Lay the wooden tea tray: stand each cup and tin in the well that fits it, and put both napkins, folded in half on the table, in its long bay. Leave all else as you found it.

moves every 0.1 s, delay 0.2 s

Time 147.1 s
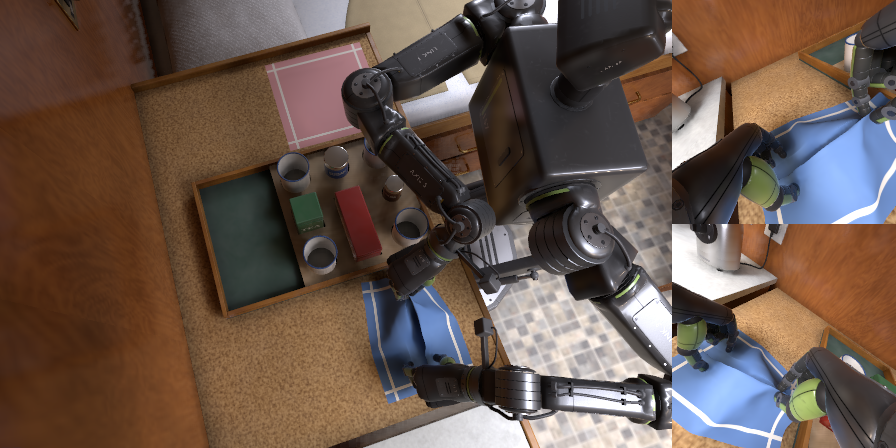C571 R539724293508598484409500459000t515540623i516555624m507545563r490543556l478542551e517683377 L547739262498595531596494526025t515481624i515426625m506456574r490460566l479461560e647691249

hold
hold
Li499495501
hold
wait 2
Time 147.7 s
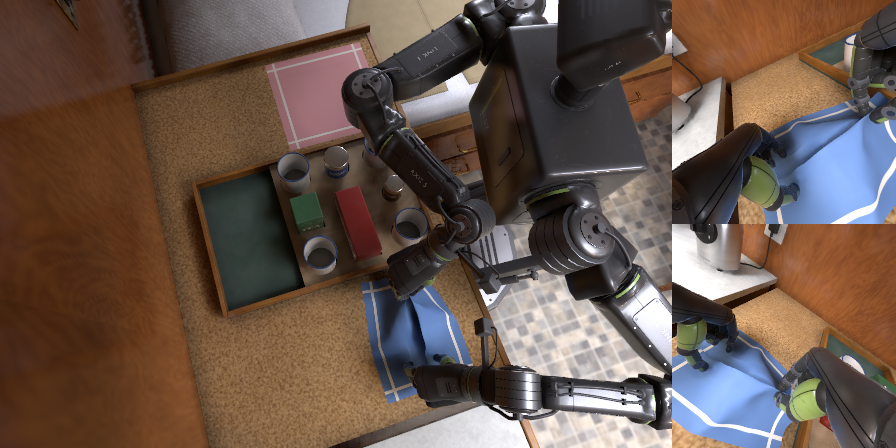C571 R539724293507598484409500459000t515540623i516555624m507545563r490543556l478542551e517683377 L547739262498595531596494526025t515481624i515426626m506456574r490460566l479461560e647691249

L500503501
hold
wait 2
Li499494500
hold
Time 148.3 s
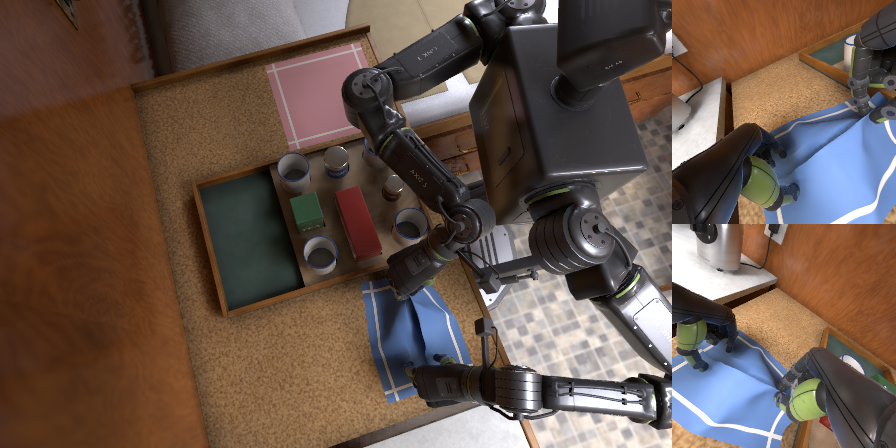C571 R539724293507598484409500459000t515540623i516555624m507545563r490543556l478542551e517683377 L547739262498595531596494526025t515481624i515426625m506456574r490460566l479461560e647691249

Li500494500
hold
hold
hold
Li499494500
hold
hold
hold
Li499495501
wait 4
Li499494501
hold
hold
L500503501500499501500i499494501
L500503501500499502500
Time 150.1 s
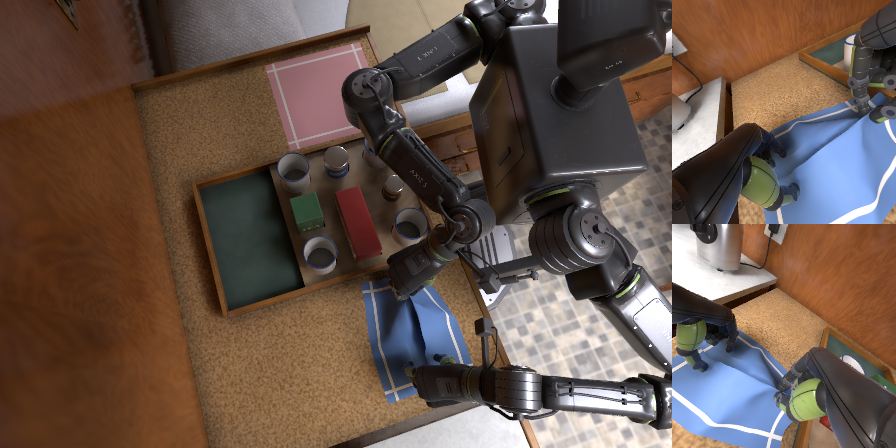C571 R539724293507598484409500459000t515540623i516555624m507545563r490543556l478542551e517683377 L547739262498595531596494526025t515481624i515426625m506456574r490460566l479461560e647691249

L500502501
hold
hold
hold
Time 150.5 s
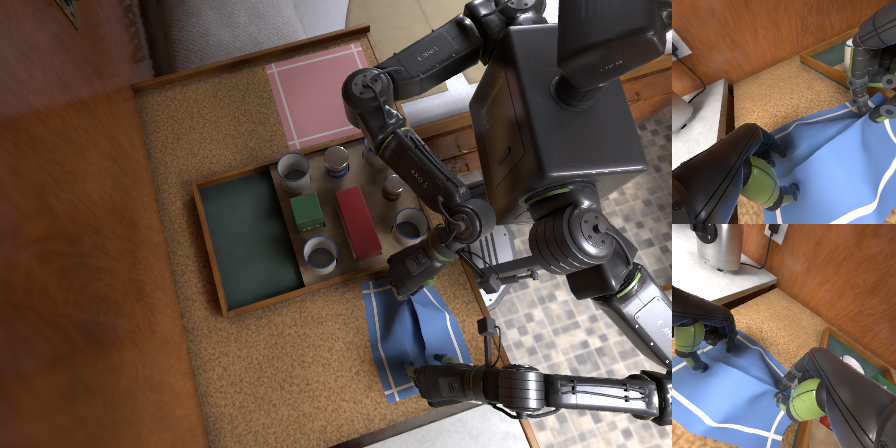C571 R539724293507598484409500459000t515540623i516555624m507545563r490543556l478542551e517683377 L547740262495595531596496527025t515481624i515426626m506456574r490460566l479461560e649692250

hold
hold
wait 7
Li499495500
hold
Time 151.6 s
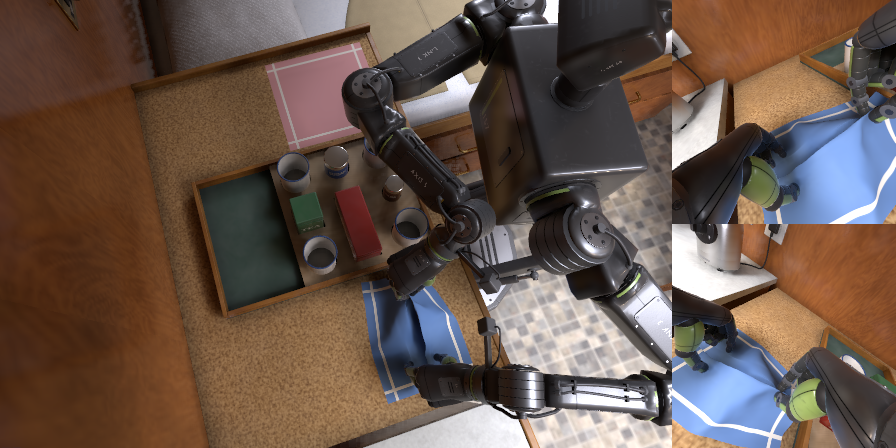C571 R539724293507598484409500459000t515540623i516555624m507545563r490543556l478542551e517683377 L547740262495595531596496527025t515481624i515426626m506456574r490460566l479461560e649692250

hold
hold
hold
hold
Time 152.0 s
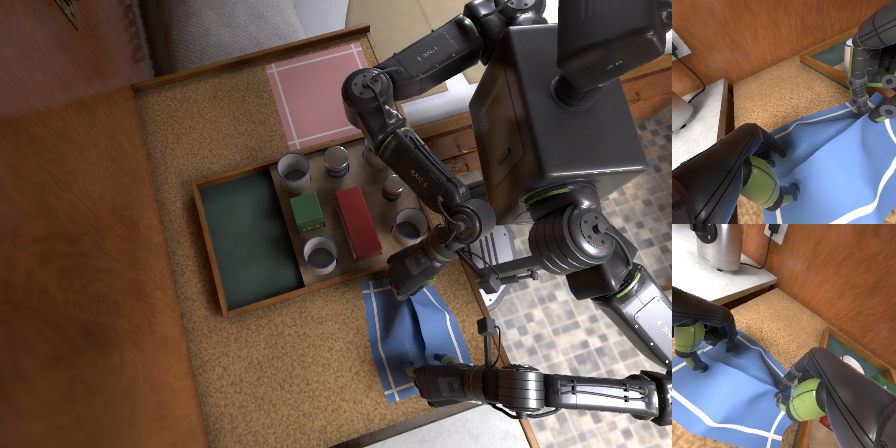C571 R539724293507598484409500459000t515540623i516555624m507545563r490543556l478542551e517683377 L547740262495595531596496527025t515481624i515426625m506456574r490460566l479461560e648692250

hold
Li499495501
hold
hold
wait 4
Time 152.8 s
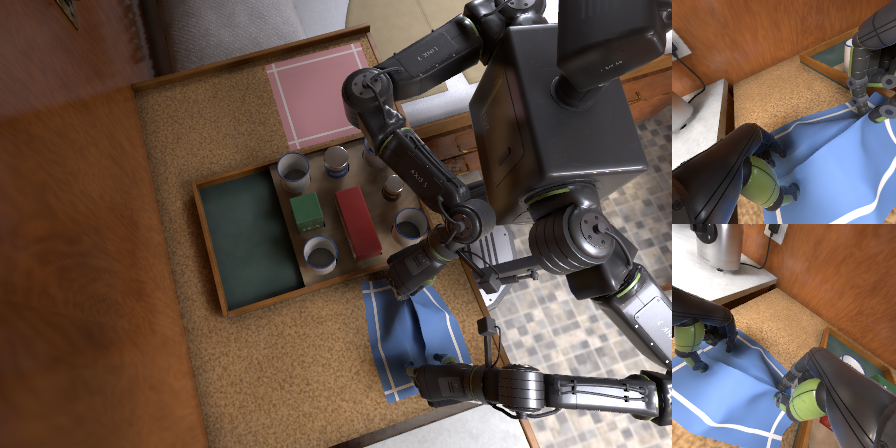C571 R539724293507598484409500459000t515540623i516555624m507545563r490543556l478542551e517683377 L547740262495595531596496526025t515481624i515426626m506456574r490460566l479461560e649692250

hold
Li500495500
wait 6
L500502501499500500500t500497500i499498501
L500502501499500501500t501488500i500510500
Lt500488500i500511500
Lt500499499i500504499
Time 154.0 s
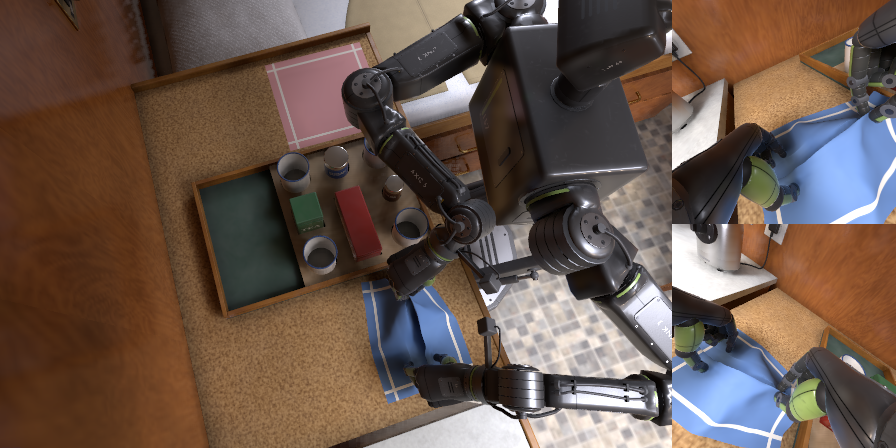C571 R539724293508598484409500459000t515540623i516555624m507545563r490543556l478542551e517683377 L547740262494595530596498527024t515480624i515426626m506456574r490460566l479461560e649692251

Lt500495499i501511498m500500499r500500499l500500499
Lt501491498i502515497m500500497r500500497l501500497
Lt501490498
Lm500500497r500500497l501499497
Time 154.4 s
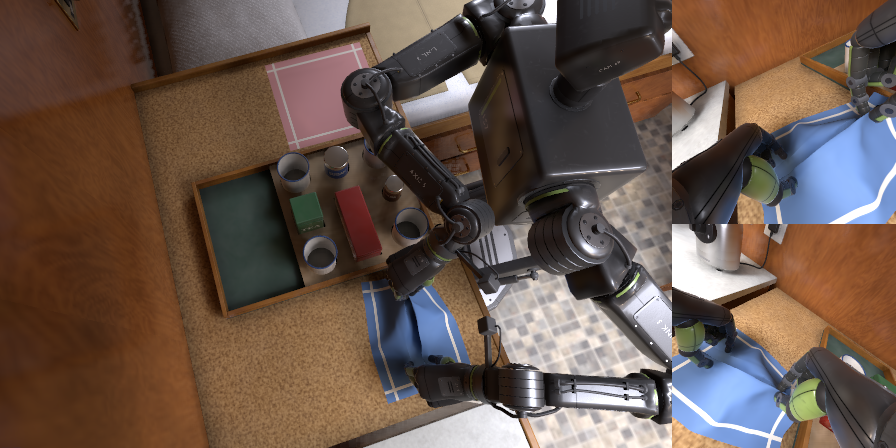C571 R538725293508598484409500459000t515540623i516555624m507545563r490543556l478542551e517683377 L547740262493595530596499527013t515471624i515431626m506456573r490460565l479461559e649692251

Lt500495499i500504499m500500497r500500497l501500497
Lm500500497r500500497l500500498
Lt500496499i500502499m500500497r500500497l500500498
Lt500495499i500502500m500500497r500500497l500500498
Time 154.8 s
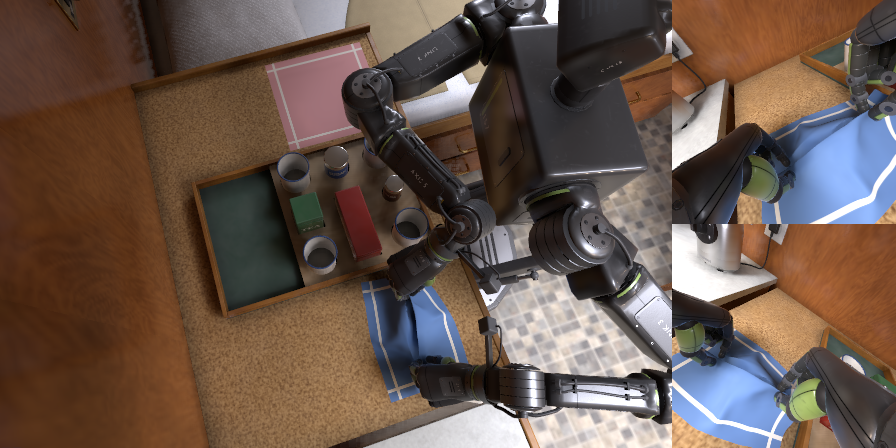C571 R539724293508598484409500459000t515540623i516555624m507545563r490543556l478542551e517683377 L547740262494595530596497527000t516464623i517444623m507456569r490460561l479461555e649692251

Li500502500m500500497l500499498
Lm500500497r500499498l500499498
Lt498508503i498492503m500500505r500500505l500501505
Lt498509503i499492503m500501508l500501505
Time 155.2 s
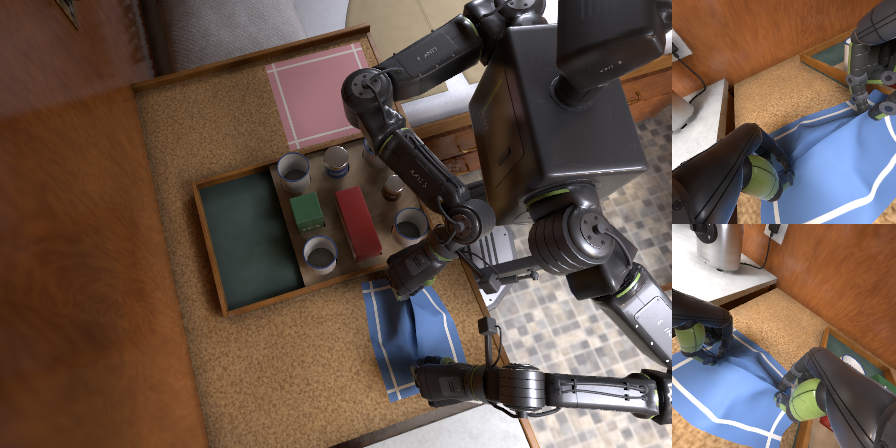C571 R539724293508598484409500459000t515540623i516555624m507545563r490543556l478542551e517683377 L547740262494595530596497527000t516461622i517446623m507456566r491460558l479460553e649692251

Lt498510503
Lt498509502i499495501m499499503r500500502l500500502
Lt498509502i499495501m499499502r500500502l500500502
Lt498510502i499495501
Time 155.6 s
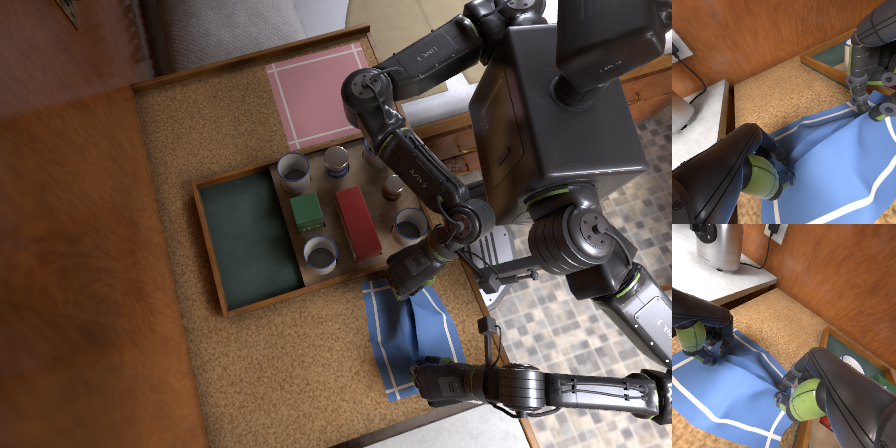C571 R538724293508598484409500459000t515540623i516555624m507545563r490543556l478542551e517683377 L547740262494595530596498527000t516464624i516442625m507457573r491460563l479461557e649692251

Li499495501r499500502l500500502
R500499501 Lt498510501
Lt498510501
hold
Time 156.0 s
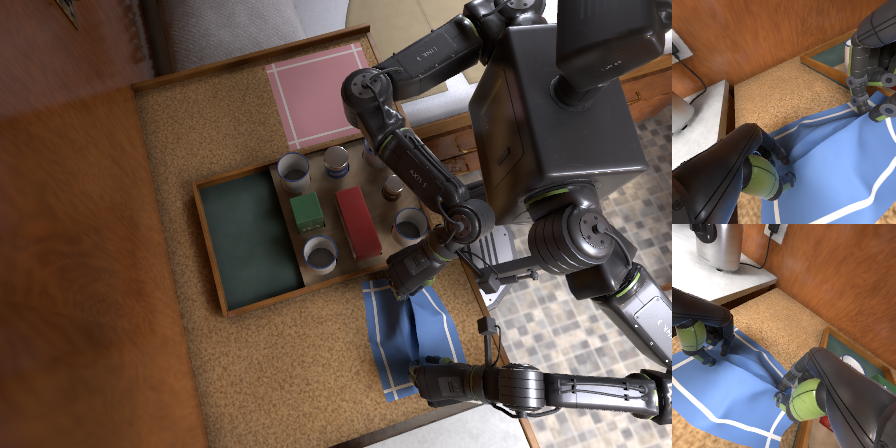C571 R538725293508598484409500459000t515540623i516555624m507545563r490543556l478542551e517683377 L547740262494595530596498527004t515467624i516439625m506456574r490460566l478461560e649692251

Lt498508501
hold
hold
Lt498506501
hold
Lt498505501
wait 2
Lt498504501
L501498501t498518501i498482500
L501490502t498527500i498474499
L499484502501501498500t499524498i499479498
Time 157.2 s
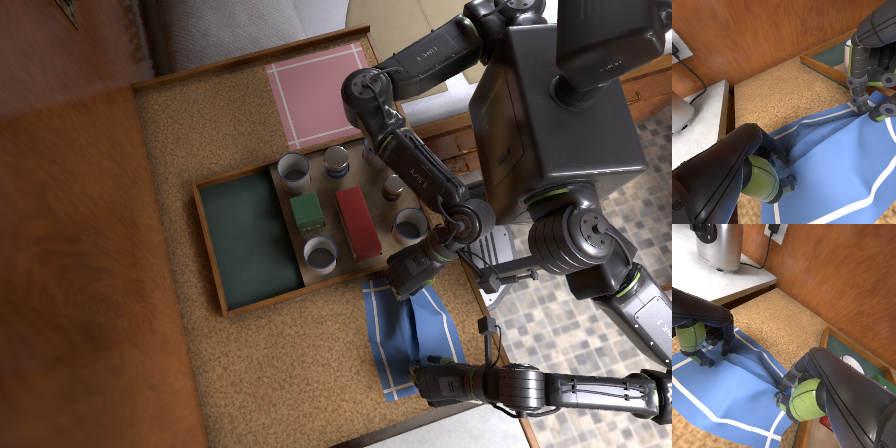C571 R539724293508598484409500459000t515540623i516555624m507545563r490543556l478542551e517683377 L547740262494595530596498527008t515470625i515438626m506456574r490460566l478461560e649692251

L497484503502503494500t502505499i501495499
R499497501 L494486504502504490500t502494500i501504501e477493479
R499493501e500490498 L493488504503506487500i501506501
R499490501e499485499 L493489504503506487500t500495500
